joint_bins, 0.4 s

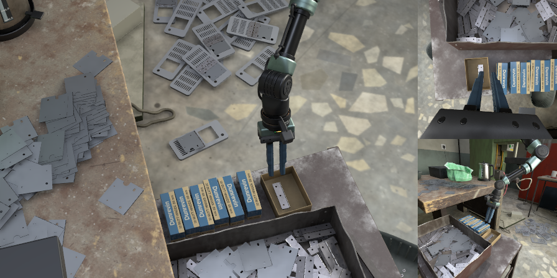R joints 32 -53 -33 102 -16 -43 138, 177 229 631, 26 21 -94, 63 -77 0, 17. Torso joints 620. Camera 1046 576 2056, -49 -31 -81, -51 86 -2

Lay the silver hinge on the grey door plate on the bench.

126 136 129 110 132 137 125 142 128
